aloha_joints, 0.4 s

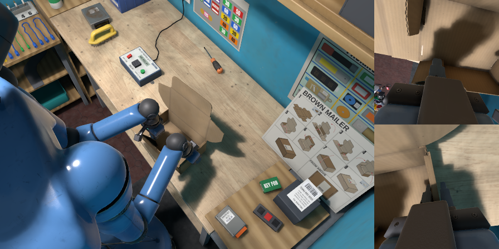R joints -16 -6 106 -14 -84 18, 461 -163 28, 33 -15 -93, -7 -99 14, 21. L joints -30 5 102 0 -107 27, 410 26 57, 0 1 -100, -5 -100 -1, 0. Torso joints 818. Base. Camera 56 -467 1188, 38 33 -87, 66 -75 0
[-0.523, 0.083, 1.784, -0.005, -1.872, 0.469, 0.00, -0.273, -0.100, 1.849, -0.237, -1.465, 0.311, 0.22, 0.818, 0.000, 0.000, 0.000]

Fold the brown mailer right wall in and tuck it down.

[-0.522, 0.084, 1.780, -0.004, -1.869, 0.468, 0.00, -0.276, -0.100, 1.843, -0.247, -1.458, 0.315, 0.12, 0.818, 0.000, 0.000, 0.000]
